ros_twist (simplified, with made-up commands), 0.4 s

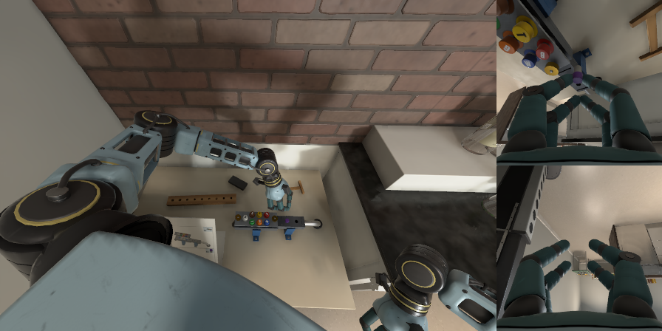R 191 -268 1063, -61 -20 -76, 31 -95 0, 26, tips 18 -21 131, 19 21 131, -19 20 131, -19 -21 131. L 424 65 1000, -2 -42 -91, 100 -3 0, 10, tips 18 11 131, 19 -15 131, -19 -4 131, -19 7 131. Base. Camera 118 37 1616, 52 31 -80, 50 -86 0

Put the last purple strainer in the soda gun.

right_twist: {linear: {x: 0.000, y: -0.002, z: 0.000}, angular: {x: 0.00, y: 0.00, z: 0.00}}
right_gripper: {position: 0.026}
right_thumb: {thumb_x: 0.000, thumb_y: 0.000, thumb_z: 0.000}
right_index: {index_x: 0.000, index_y: 0.000, index_z: 0.000}
right_middle: {middle_x: 0.000, middle_y: 0.000, middle_z: 0.000}
right_ring: {ring_x: 0.000, ring_y: 0.000, ring_z: 0.000}
left_twist: {linear: {x: -0.002, y: -0.132, z: 0.001}, angular: {x: 0.02, y: -0.01, z: 0.18}}
left_gripper: {position: 0.000}
left_thumb: {thumb_x: 0.000, thumb_y: 0.000, thumb_z: 0.000}
left_index: {index_x: 0.000, index_y: 0.000, index_z: 0.000}
left_middle: {middle_x: 0.000, middle_y: 0.000, middle_z: 0.000}
left_ring: {ring_x: 0.000, ring_y: 0.000, ring_z: 0.000}
cmd_vel: {linear: {x: 0.000, y: 0.000}, angular: {z: 0.000}}
